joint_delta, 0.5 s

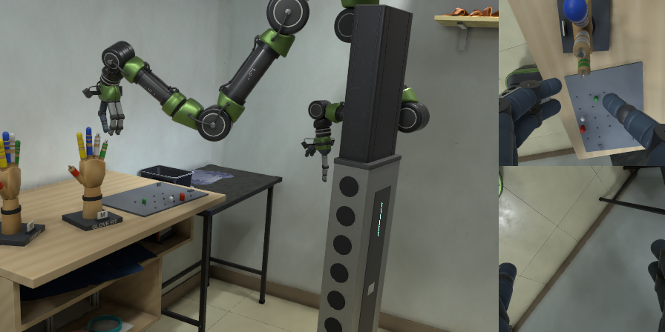R joints -1 -45 139 0 -108 36, 209 -269 134, 33 -37 -87, 76 -43 48, 126, tips 0 -75 146, 12 74 147, -12 74 147. L joints 34 25 103 27 -98 146, 547 475 293, -4 -1 -100, 98 -20 -3, 40, tips 0 29 145, 12 -28 147, -12 -28 147. Torso joints 827. Base. Camera -730 1457 552, 58 -78 -22, -79 -60 7

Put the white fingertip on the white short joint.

R501500500500500499500i500500500m500500500 L381348557484604481501t500501500i500500500m500500500 B500500500
